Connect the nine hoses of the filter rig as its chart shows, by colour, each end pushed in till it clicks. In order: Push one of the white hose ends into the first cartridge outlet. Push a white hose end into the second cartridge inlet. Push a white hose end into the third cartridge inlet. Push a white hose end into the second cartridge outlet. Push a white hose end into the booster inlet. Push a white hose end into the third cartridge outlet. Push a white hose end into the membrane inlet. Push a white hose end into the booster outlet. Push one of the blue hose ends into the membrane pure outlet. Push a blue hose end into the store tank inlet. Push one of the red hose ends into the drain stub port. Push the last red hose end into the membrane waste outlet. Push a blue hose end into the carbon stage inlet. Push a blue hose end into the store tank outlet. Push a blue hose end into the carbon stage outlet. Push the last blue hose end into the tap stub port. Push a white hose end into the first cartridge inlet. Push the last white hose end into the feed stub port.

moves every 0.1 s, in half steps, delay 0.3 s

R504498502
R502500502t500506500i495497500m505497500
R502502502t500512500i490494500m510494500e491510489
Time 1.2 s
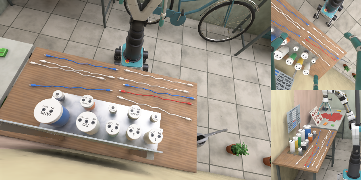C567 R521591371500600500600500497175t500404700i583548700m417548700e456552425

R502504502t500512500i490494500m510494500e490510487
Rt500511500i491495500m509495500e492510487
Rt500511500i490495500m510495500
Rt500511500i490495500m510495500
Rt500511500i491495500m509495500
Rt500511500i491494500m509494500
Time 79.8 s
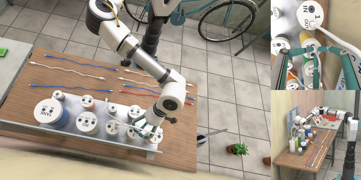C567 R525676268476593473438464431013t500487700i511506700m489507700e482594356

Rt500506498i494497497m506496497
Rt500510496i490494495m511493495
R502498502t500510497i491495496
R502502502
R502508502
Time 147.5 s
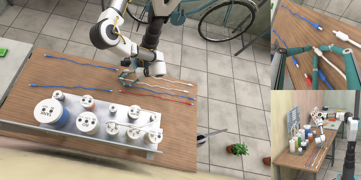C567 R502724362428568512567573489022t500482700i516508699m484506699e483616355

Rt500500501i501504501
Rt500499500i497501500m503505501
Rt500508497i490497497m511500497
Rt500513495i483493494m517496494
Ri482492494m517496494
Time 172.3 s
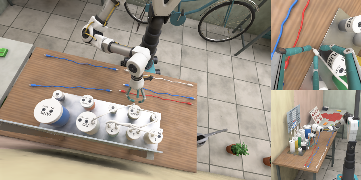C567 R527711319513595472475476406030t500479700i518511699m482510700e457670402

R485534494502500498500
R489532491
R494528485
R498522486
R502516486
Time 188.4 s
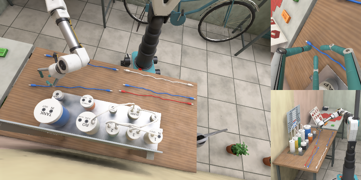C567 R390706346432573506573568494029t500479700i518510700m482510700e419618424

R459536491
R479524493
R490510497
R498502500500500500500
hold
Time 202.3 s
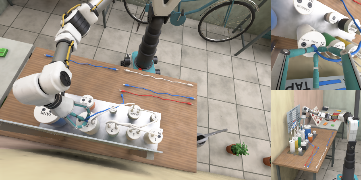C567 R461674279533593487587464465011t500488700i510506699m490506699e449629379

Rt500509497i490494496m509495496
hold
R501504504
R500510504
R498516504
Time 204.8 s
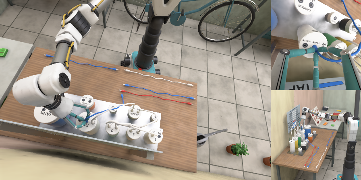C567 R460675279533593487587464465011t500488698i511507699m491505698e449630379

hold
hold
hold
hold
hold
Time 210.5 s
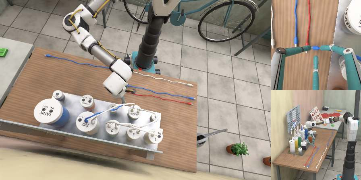C567 R504713327515597520444525421030t500479699i518510699m482511700e444643391

R506470513501454490500
R509472509503454490500
R514476500503452490500e517490474
R517480492503452490500e523484464
R520490484505452493500e527480459
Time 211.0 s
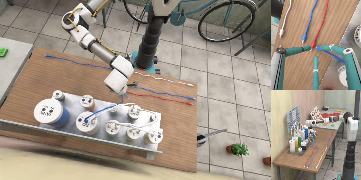C567 R505707331514596525470528409030t500479699i518510699m482511700e444641390

R518502482505454493500e533488460
R512520485505458493500
R503536490505466495500
R494544497502478496500
R492544501
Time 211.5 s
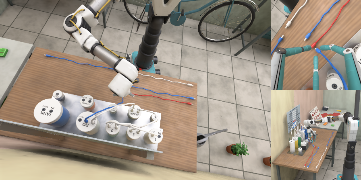C567 R508704330511594531501531405030t500479699i518510699m482511700e448638383

R494530503
hold
hold
hold
hold
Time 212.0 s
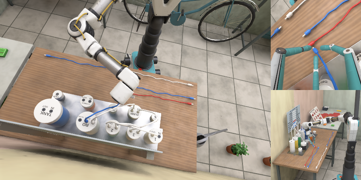C567 R507712329508593535520533408030t500479699i518510699m482511700e452641381

R498506514489502507500
R495514524478504511500
R492522531468506516500
R492524529466506516500
R498528520472506513500
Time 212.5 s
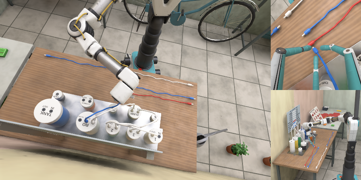C567 R507713329507594533519531407030t500479699i518510699m482511700e451641382

R501530510481504508500
R504528500489502505500
R502522496
R502512498
hold
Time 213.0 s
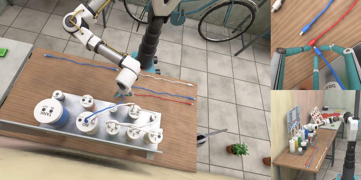C567 R505719332499599514513514402030t500479699i518510699m482511700e444642389

hold
hold
Rt500506500i496498500m504497500
Rt500510500
Rt500505500i496498500m504497500
Rt500505500i496498500m505498500
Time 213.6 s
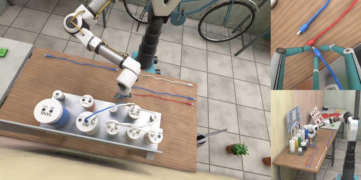C567 R505722331498599513513513402030t500479699i518510699m482511700e445643390

Rt500502500i496498500m505498500
Ri496498500
Rt500506498i493496497m508495497
Rt500512495i485491494m515491493
Rt500513495i484491493m517490492
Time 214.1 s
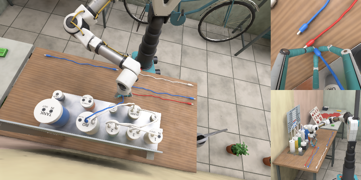C567 R505722331498599513513513402016t500487700i513508699m487507700e445643390

R502492500t500511496i485492494m516491493
R502486500t500513495i481490492m520489491
R502476500t500514495i479490491m521489491
R500468502
R500462502t500514495
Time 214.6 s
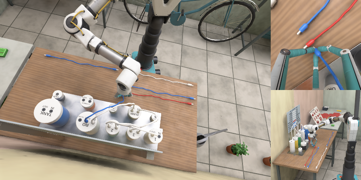C567 R505722331498599513513513402010t500490698i511506699m489506699e445643390

R502464502
hold
hold
hold
Rt500513495i478491491m522489490
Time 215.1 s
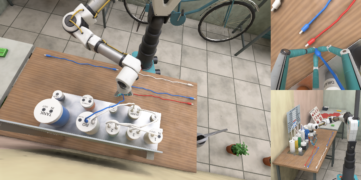C567 R505717331498599513513513402009t500491698i511506699m490506699e444641389

hold
R500492502
R500474502498500500500
R494450499496502500500
R477426493492504499500
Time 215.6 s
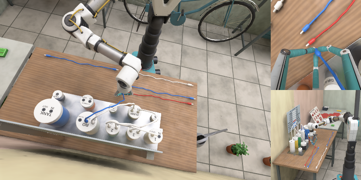C567 R505715331498599513513513402009t500491698i511506699m490506699e444641389

R453412486488504499500
R426408479484506498500
R409414473480508498500i477491490
R397420471478510497500e438436561
R389426468476510497500e439432567
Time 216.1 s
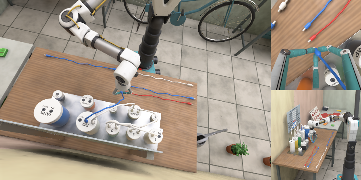C567 R502705330499600509511509401009t500491698i511506699m490506699e441637391

R385432470476510497500
R381438469474510497500
R381444471474510497500
R378446473472510499500
R379446471472510499500t500512496i477492490m523490490
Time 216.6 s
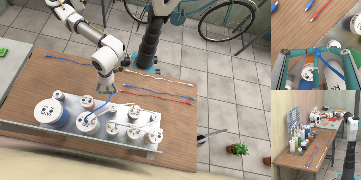C567 R481690323501600494505494400009t500491698i511506699m490506699e429624403

R379448469472510499500
R377452465472510499500
R378456463474510501500
R382462459476510501500
R388468458478508501500i476493490
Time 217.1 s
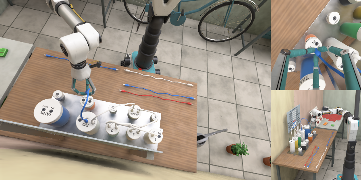C567 R456679315502597476498476403009t500491698i511506699m490507699e420612418

R399476455480508502500
R407486454484506502500
R419494454486506500500
R433504455490504501500
R453516460
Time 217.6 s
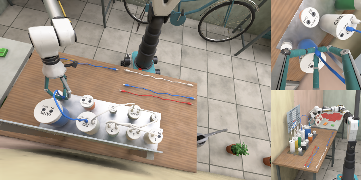C567 R432672305500592460492460409009t500492698i511506698m490507699e418605426

R472526466
R487528474
R496526481
R501516490
R502508496
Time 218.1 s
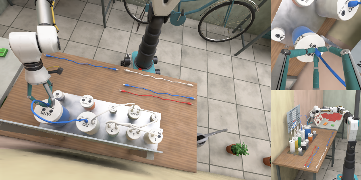C567 R419673297499589455490455411009t500492698i511506698m490507699e419609422

Rt500511496i475494490
hold
hold
hold
R502496502
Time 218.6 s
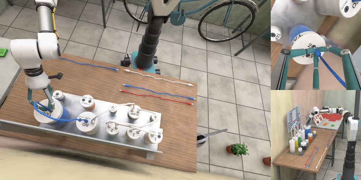C567 R418677293499589454490454412009t500492698i511506698m490507699e420612419

R502496500
R502498500500500502500
R502502500
R502506502t500510497
R504508502
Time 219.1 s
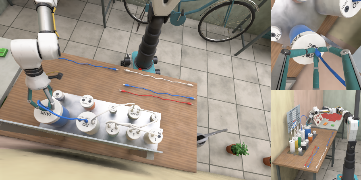C567 R418678293498589454490454412009t500492698i510507698m489507699e420612419

R502506502
R504504502
R502500502
hold
hold
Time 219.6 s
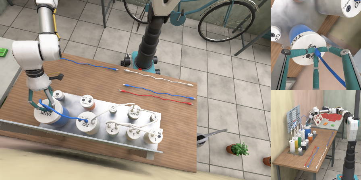C567 R417679293498589454490454412009t500492698i510507698m489507699e420612419

hold
hold
R502502502
R504506502
R504510502t500509496m524490489
R504514502
